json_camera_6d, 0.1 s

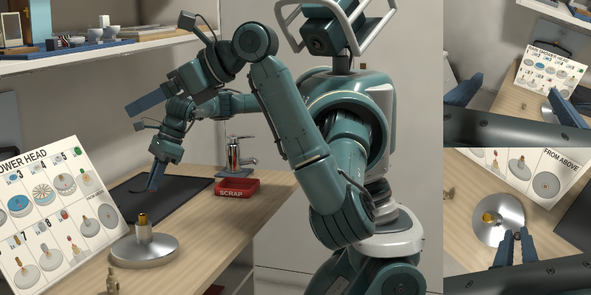R -176 95 1454, -35 94 6, -41 -21 89, 13. L -124 -78 956, -85 40 34, 24 -28 93, 110. Base. Camera 606, -4 -97 -25
{"right": {"position": [-0.176, 0.095, 1.454], "rotation": [-0.843, -0.283, -0.458, -0.410, -0.213, 0.887], "gripper": 0.013}, "left": {"position": [-0.124, -0.078, 0.956], "rotation": [-0.470, -0.871, -0.140, 0.243, -0.281, 0.928], "gripper": 0.110}, "base": [0.000, 0.000, 0.000]}

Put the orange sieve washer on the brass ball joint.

{"right": {"position": [-0.177, 0.108, 1.408], "rotation": [-0.816, -0.269, -0.512, -0.472, -0.203, 0.858], "gripper": 0.010}, "left": {"position": [-0.124, -0.078, 0.956], "rotation": [-0.470, -0.871, -0.140, 0.244, -0.281, 0.928], "gripper": 0.110}, "base": [0.000, 0.000, 0.000]}
